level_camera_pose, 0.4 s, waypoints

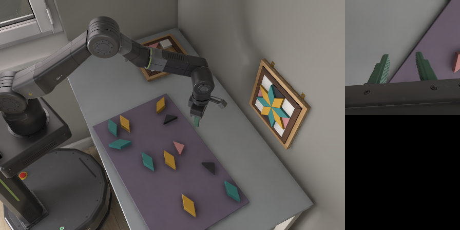R 104 1106 815, 0 100 1, -37 1 -93, 45. Base. Camera 1169, 0 80 60, 100 0 0
R526776454500600501463501407045 B500500500

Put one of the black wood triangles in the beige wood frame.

R534777417500600500435500424045
